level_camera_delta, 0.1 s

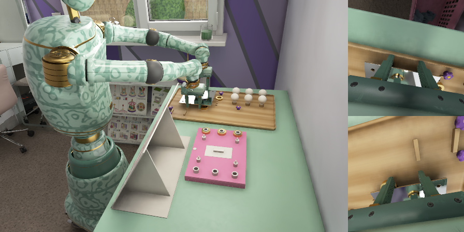R 56 670 1136, 1 100 7, -96 -1 29, 53. L 116 670 1329, -1 100 -8, 96 -1 -28, 53. Base. Camera 700, -4 54 84, 100 7 0

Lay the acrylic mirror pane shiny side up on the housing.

R502501503500500500500 L499500496500499500500 B500500500
